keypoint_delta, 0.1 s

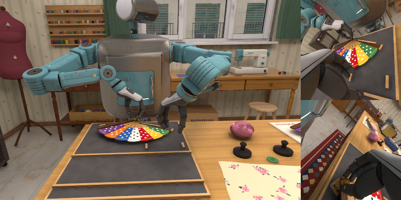R -77 328 799, 0 100 0, 100 0 -9, 14, tips 14 32 124, 24 60 125, 6 61 126. L 72 281 576, 0 100 -1, 72 -1 -69, 42, tips 15 -18 124, 21 -75 125, 4 -75 125. Base. Camera 385, 0 30 95, 100 1 0

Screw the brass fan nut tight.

R500501500494499486504500512t500497500i500504500m500505500 L500500500503500497497500503t500500500i500500500m500500500 B500500500
